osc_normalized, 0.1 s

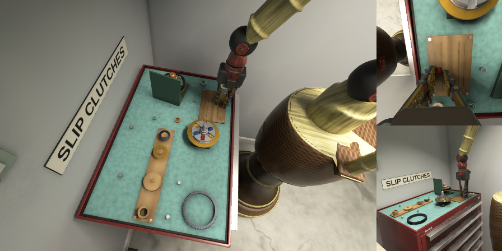R 434 31 29, 0 0 -100, 99 17 0, 22. Camera 452 542 609, 11 -51 -85, -94 -33 8

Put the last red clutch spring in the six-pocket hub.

[0.001, 0.000, 0.002, -0.002, 0.003, 0.001, 0.88]
